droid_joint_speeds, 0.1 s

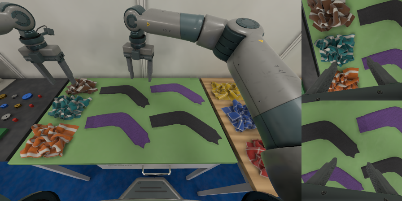R joints 100 7 -89 80 -80 94 -91, 623 55 1009, 0 -1 -100, -26 -96 1, 88. L joints 126 60 -122 99 107 -88 35, 571 436 1024, -1 0 -100, 2 -100 0, 88. Torso joints 649. Base. Head 0 48. Camera 134 3 1372, 67 0 -75, 0 -100 0

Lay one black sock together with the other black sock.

[-0.08, 0.08, -0.06, 0.20, -0.13, -0.19, 0.50, 0.37, -0.27, -0.34, -0.01, -0.30, 0.00, 0.25, 0.04, 0.37, -0.003, 0.000, 0.000, 0.00, 0.00, 0.00]
